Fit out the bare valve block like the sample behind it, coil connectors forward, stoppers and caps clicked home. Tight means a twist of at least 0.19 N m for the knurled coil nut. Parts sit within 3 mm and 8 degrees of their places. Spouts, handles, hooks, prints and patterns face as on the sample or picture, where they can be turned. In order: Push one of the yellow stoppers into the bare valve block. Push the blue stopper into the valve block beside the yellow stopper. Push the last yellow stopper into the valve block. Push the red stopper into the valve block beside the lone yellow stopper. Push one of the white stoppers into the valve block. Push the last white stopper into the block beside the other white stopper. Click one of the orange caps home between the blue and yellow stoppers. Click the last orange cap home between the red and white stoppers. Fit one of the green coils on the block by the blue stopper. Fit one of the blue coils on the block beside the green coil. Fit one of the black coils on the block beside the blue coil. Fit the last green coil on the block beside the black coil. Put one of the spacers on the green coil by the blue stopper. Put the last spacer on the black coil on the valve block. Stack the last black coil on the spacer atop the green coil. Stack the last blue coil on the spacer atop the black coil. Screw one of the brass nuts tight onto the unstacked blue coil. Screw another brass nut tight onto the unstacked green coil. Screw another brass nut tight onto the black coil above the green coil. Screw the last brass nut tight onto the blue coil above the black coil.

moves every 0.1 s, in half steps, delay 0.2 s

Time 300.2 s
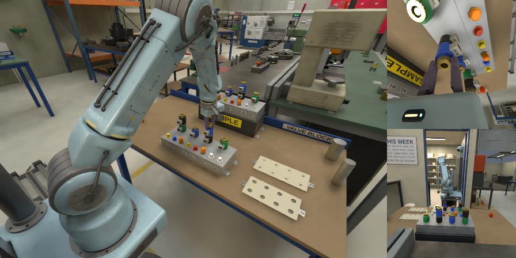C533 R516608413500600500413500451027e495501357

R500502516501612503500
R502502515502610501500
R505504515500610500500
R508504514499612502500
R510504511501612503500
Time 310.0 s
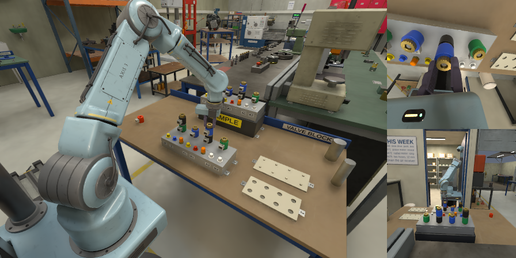C533 R522608414500600500596500471027e464508386

R500502500500502500509
hold
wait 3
R500502500
hold
R500496500
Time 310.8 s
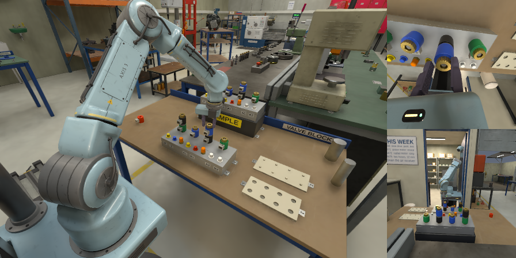C533 R522609414500600500595500470036e464508386

R504480498
R501462494500494500500
R487444478500476500500
R468436460500452500500
R450438435500426500500
R436448420500408500500
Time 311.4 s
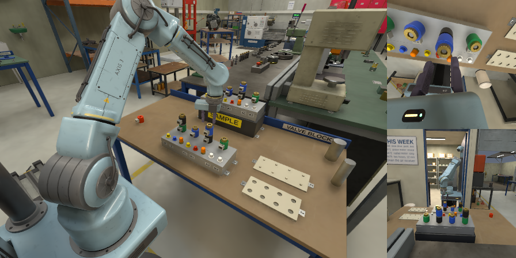C533 R519598409500600500599500488036e461499378

R430456414500400500500
R434464416498402499500
R446480430498418499500
R459494448498438499500
R478508471497464501500
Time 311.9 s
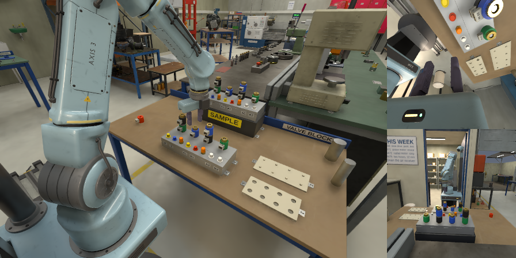C533 R503587389500600501575499567036e455481351

R490514489499486502500
R497510498
R498502499500500500500
R500500500
hold
